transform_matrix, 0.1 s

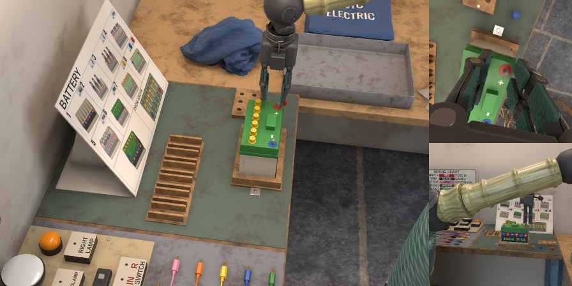R 631 -343 168, 0 0 -100, -91 -42 0, 32. Camera 125 715 1133, 38 -60 -70, -83 -55 2
matrix: 0.423 -0.906 -0.001 0.631 -0.906 -0.423 0.002 -0.343 -0.003 0.000 -1.000 0.168; gripper: 0.032

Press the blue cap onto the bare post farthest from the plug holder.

matrix: 0.423 -0.906 0.000 0.639 -0.906 -0.423 -0.006 -0.374 0.006 0.003 -1.000 0.160
